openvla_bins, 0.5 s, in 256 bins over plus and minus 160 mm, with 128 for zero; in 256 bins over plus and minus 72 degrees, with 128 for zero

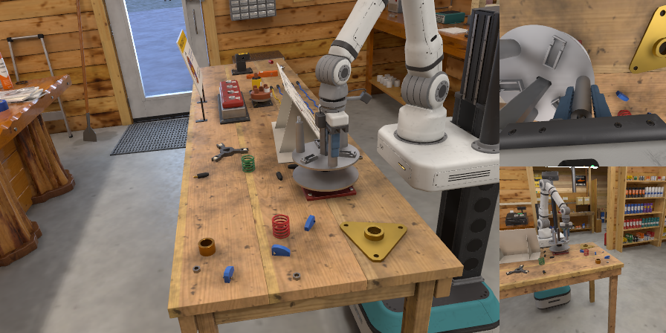R 231 -46 1108, 9 88 47, 15 46 -88, 26. Base. Camera 638, -9 -89 -45

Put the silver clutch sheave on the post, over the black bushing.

127 125 125 129 127 129 1 128 128 128
